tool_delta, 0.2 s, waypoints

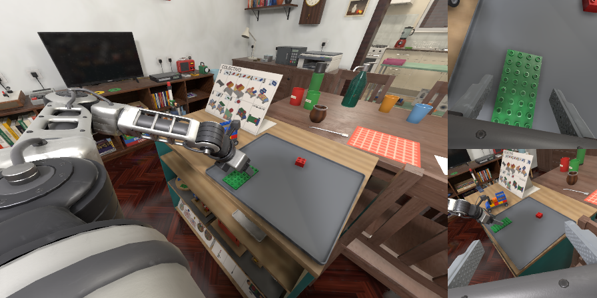R 309 48 24, -17 38 91, 98 -4 21, 110. L 55 371 411, 42 81 41, 70 0 -71, 78. Base. Head 46 36. Camera 429, 0 59 81, 100 0 0

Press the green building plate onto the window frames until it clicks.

R500500500 L500499500500500500500 B500500500
